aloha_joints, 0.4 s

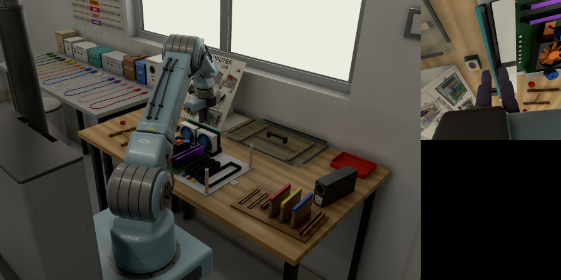R joints -30 54 4 66 -23 70 105, 612 347 119, 1 0 -100, -100 -1 -1, 12. Torso joints 473. Base. Camera -359 -614 742, 64 61 -46, 69 -72 0
[-0.530, 0.947, 0.068, 1.153, -0.409, 1.221, 1.830, 0.17, 0.473, 0.000, 0.000, 0.000]

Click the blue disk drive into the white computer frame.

[-0.376, 0.772, 0.123, 1.492, -0.397, 1.029, 1.594, 0.24, 0.473, 0.000, 0.000, 0.000]
